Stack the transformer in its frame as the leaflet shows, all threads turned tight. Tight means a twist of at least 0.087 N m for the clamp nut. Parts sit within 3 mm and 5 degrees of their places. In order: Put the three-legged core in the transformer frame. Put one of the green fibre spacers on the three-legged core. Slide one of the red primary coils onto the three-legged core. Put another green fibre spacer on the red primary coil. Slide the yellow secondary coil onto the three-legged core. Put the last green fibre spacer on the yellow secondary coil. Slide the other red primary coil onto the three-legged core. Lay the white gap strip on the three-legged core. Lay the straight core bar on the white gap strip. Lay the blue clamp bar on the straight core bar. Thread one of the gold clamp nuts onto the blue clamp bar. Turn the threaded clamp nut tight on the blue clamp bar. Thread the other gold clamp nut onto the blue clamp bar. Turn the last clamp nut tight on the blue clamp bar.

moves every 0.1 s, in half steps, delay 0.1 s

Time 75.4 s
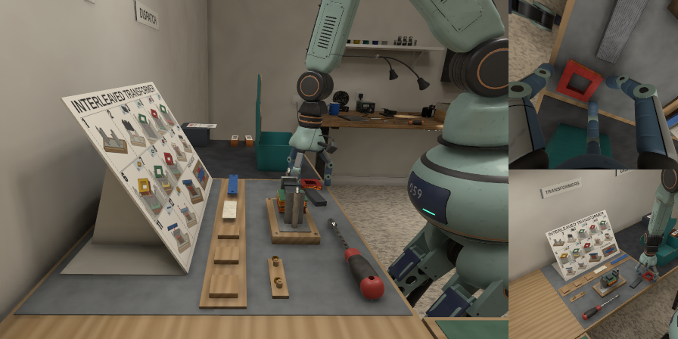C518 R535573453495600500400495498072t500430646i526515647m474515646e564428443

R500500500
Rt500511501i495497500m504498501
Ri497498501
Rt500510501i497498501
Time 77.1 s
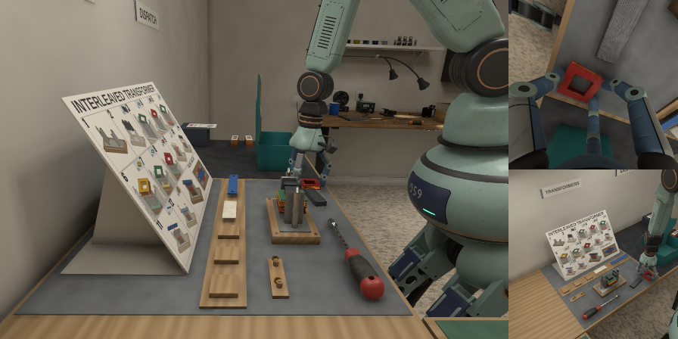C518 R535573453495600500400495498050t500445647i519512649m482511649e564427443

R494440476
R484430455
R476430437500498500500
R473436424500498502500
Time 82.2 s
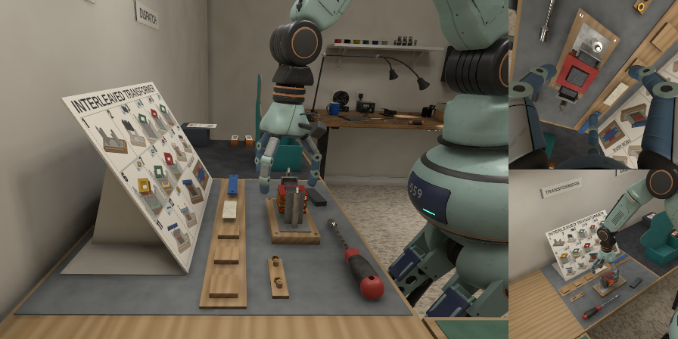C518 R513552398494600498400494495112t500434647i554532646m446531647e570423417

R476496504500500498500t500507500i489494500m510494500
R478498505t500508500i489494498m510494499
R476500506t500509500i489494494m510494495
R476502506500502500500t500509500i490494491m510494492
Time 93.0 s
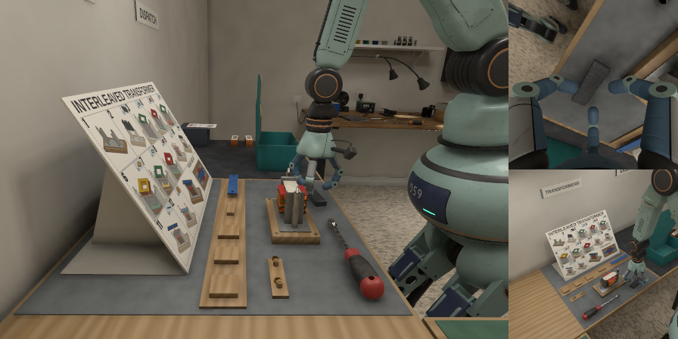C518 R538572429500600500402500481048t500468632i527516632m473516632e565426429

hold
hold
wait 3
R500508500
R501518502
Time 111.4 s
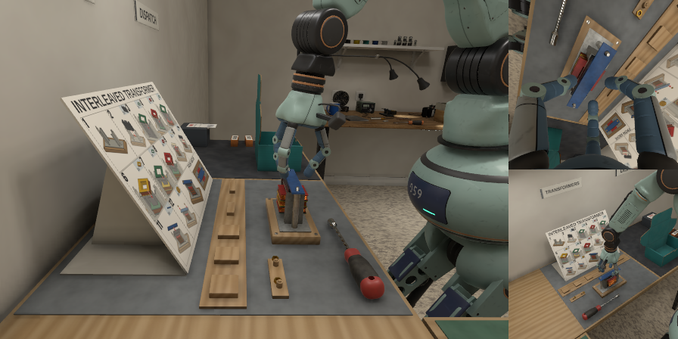C518 R519547397487599500401487495048t500464645i525515646m474515645e579417417

R489498460500468498500t500509490i497498492m504498492
R491502463501464496500i493495498m507496498
R491504461503464497500i489493499m511494499
R491506461502464499500t500502499i489494499m511494499
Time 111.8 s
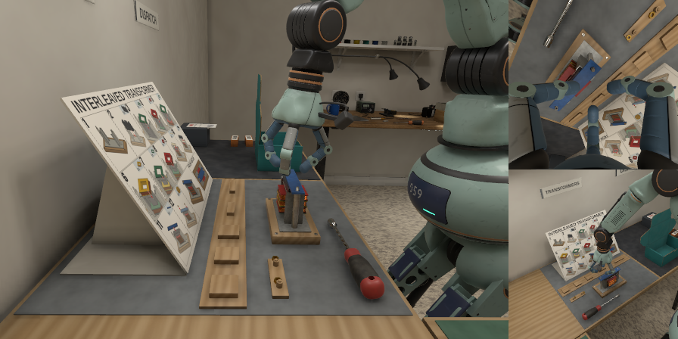C518 R517546387490599499405490469038t500472633i523513633m477513633e576420413

R491506461500464498500t500505500i494497500m505497500
R491508463500464498500t500509500i496498500m505497500
R489510462502464499500t500512500i497498500
R490512465502466499500t500500499i497498498m503498498
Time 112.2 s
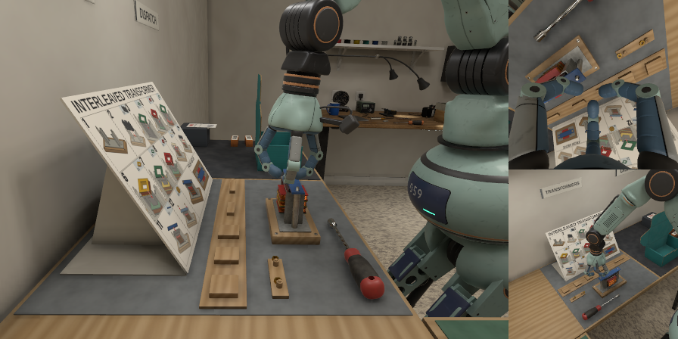C518 R515548378492600497417492445020t500479633i514508633m486508633e573423409

R493514463503464497500t500500498i494496497m506497497
R492518465503464497500t500499500i499500500m501500500
R490520467500464498500t500504499i498499499m502499499
R492522467500464498500t500504499m502499499
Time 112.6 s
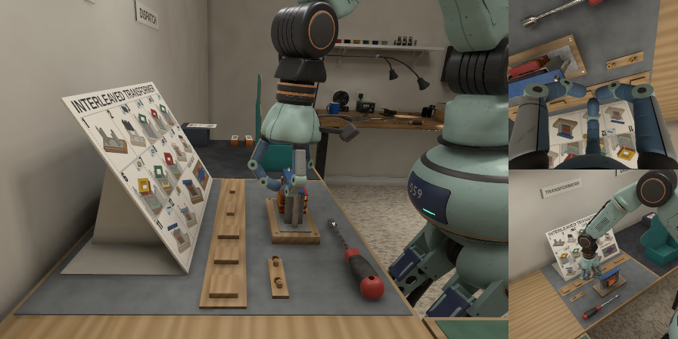C518 R513551370494600498435495425013t500481632i510506631m490506631e569428404

R493526469502464499500t500500501i501500501m499500501
R494528474502466499500t500501500i499499500m501499500
R493530478500466498500t500502502i502501502m497501502
R496534483500464498500t500502500i499500500m501500500
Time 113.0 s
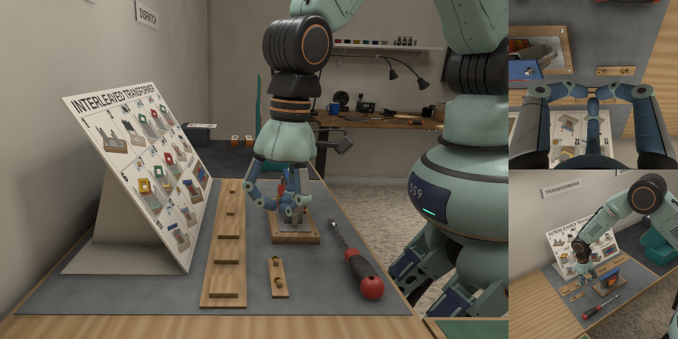C518 R511557364497600498457497410011t500484632i510506631m490506631e565434399

R497538487503464497500t500502501i502501501m498501501
R498538491503464497500
R499538496502466499500
R498536500500470500500
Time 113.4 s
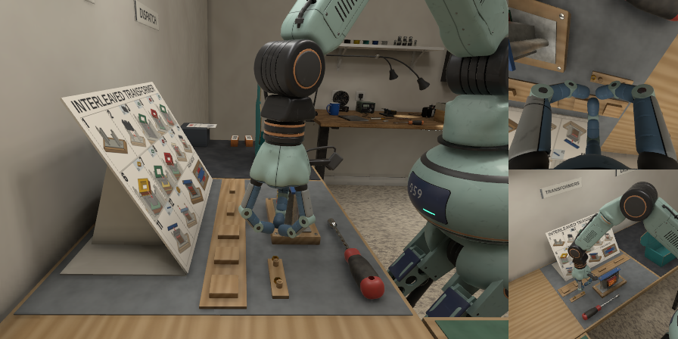C518 R511565362499600499483499401011t500486633i512507632m489506632e561440396

R500532500500476498500
R500522500500486498500
R500514500
hold
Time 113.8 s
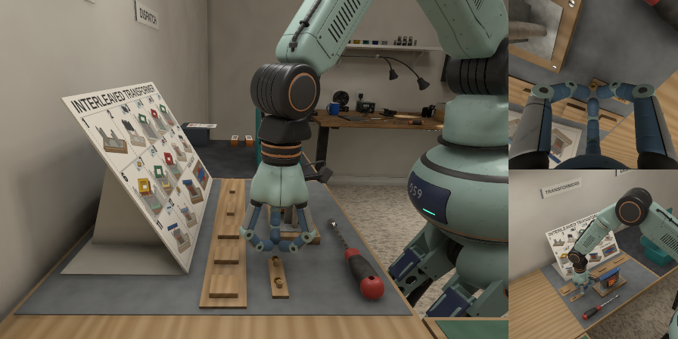C518 R511571362501600500498500400012t500486633i512507632m488507632e559444395

hold
hold
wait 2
R502508500500494500500
R501518502500490500500
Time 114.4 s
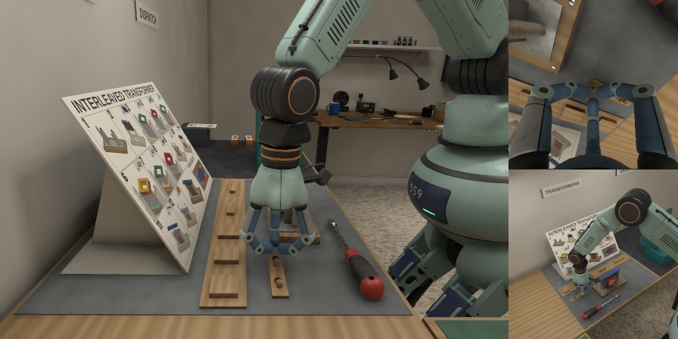C518 R511571362500600500498500400012t500486633i512507632m488507632e559444395

R501522502500492500500
R500518500
R500512500
R500504500
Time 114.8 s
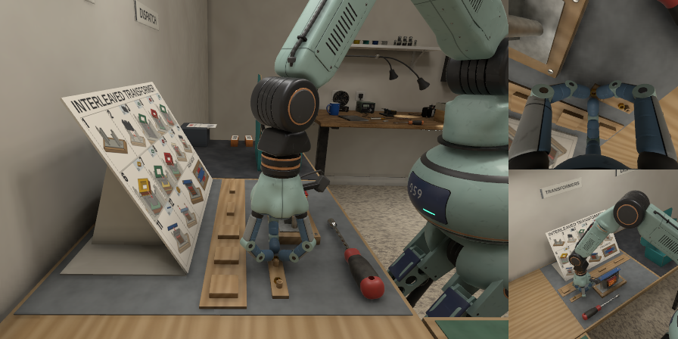C518 R511575362500600500503500400012t500486633i512507632m488507632e558446394

hold
hold
Rt500505499i496498500m504498500
Rt500505499
Rt500505500i496498500m504498500
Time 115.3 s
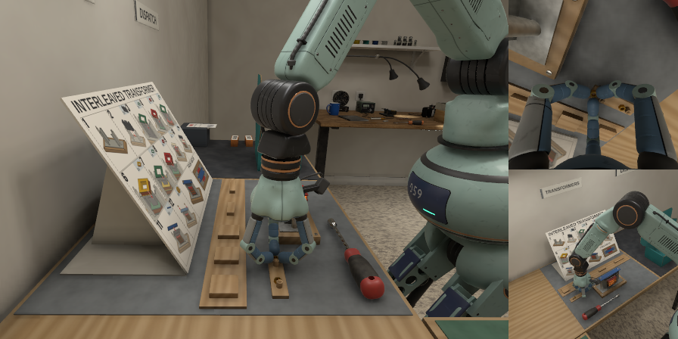C518 R511576362500600500503500400010t500487633i511506632m489506632e557447394

Rt500504500i496498500m504498500
Rt500501499i498499498m502499498
Rt500502497i496497496m504497496
hold
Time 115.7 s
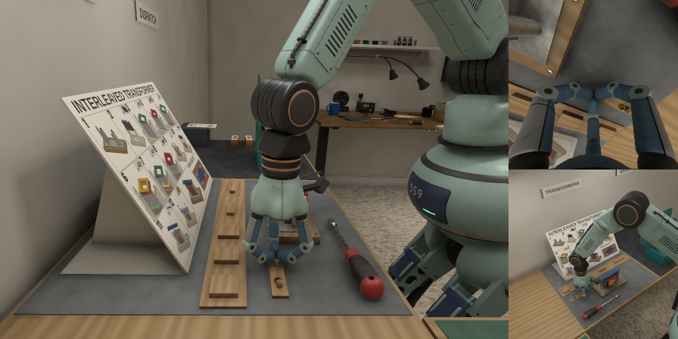C518 R511575362500600500503500400004t500491633i509505633m491505634e558446394

Rm504498497
Ri496498497
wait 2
R500482500
R501460502500494500500
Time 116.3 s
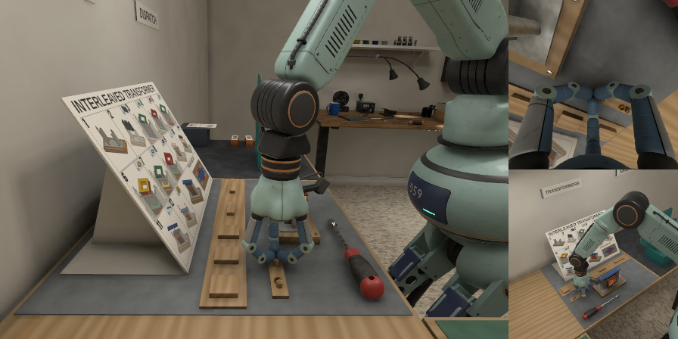C518 R511575362500600500503500400005t500490632i509505632m491505632e557446394

R507442514500462500500
R513436524500426500500
R515436532500406500500
R517438539502396500500
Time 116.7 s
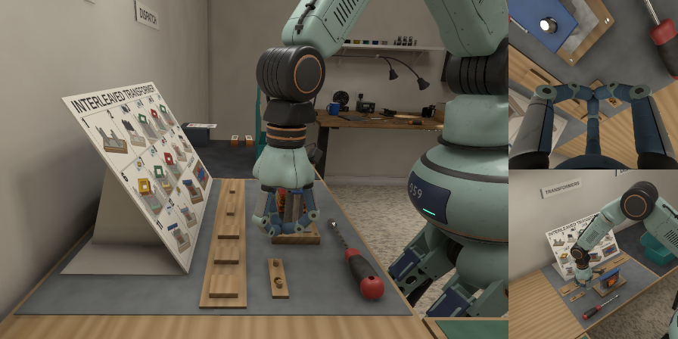C518 R513563365500600499540499408005t500490632i509505632m491505632e562438398

R520444544502394500500
R524448547500396498500
R525454551500396498500
R525464551500402500500
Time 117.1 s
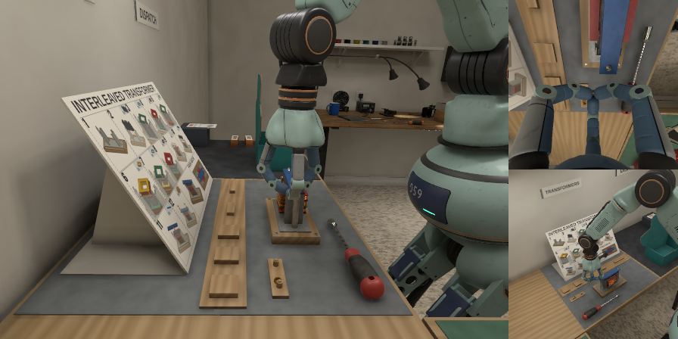C518 R518549377500600500596500473005t500490632i509505632m491505632e572425408

R519486540500422500500
R512506528502444500500
R507514514502470499500
R503512505
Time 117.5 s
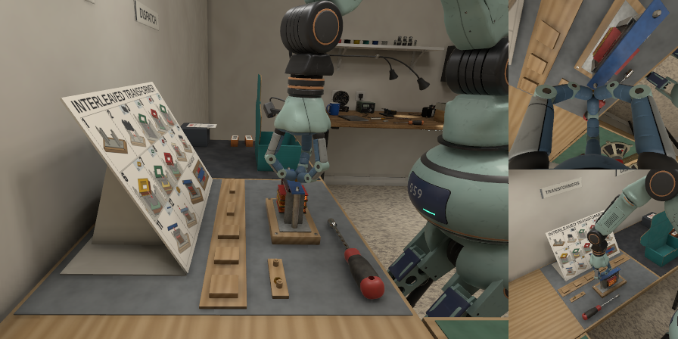C518 R521548383500600500599500515005t500490632i509505632m491505632e574422411

hold
hold
hold
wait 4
R500504500
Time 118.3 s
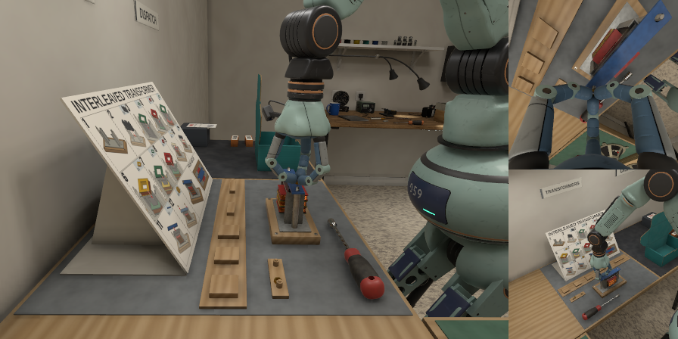C518 R521549384500600500599500516005t500490632i509505632m491505632e573422411

R500506502
R500506502
R500506500
R500506500
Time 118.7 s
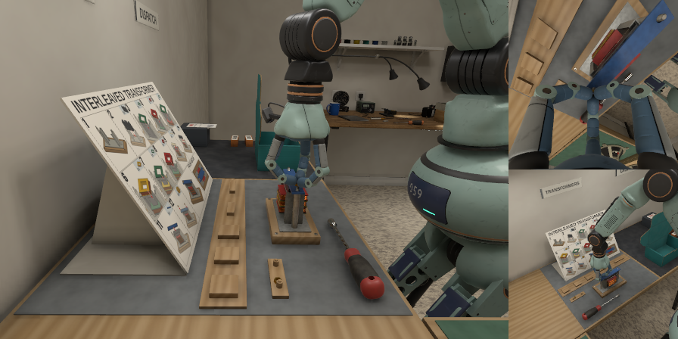C518 R521551384500600500599500516005t500490632i509505632m491505632e573423410

R500506500
R500504500
hold
hold
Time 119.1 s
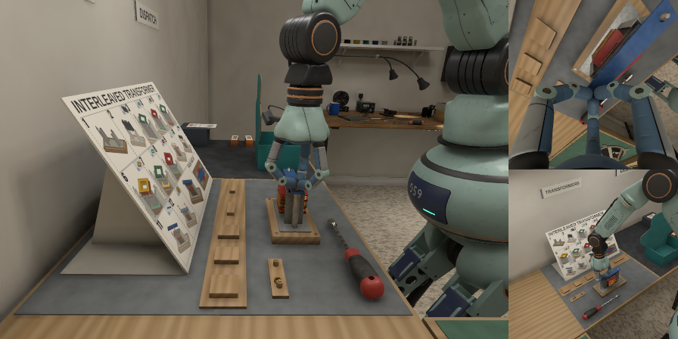C518 R521552384500600500599500516005t500490632i509505632m491505633e572423410

R500500500500522500500t500504498i494497496m506497496
R500500500500548500500t500508495i488494491m512493491
R500500500500576500500t500513490i482490484m518490484
R500500500500596502500t500514489i481489482m519489482
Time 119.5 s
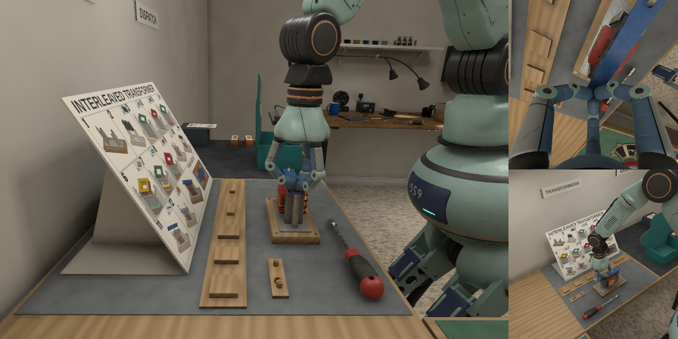C518 R521552384500600500600500492005t500490632i509505633m491505633e572423410

R500500500500606502500
R498500500500606500500
R498500500500608500500
R498500500500606500500
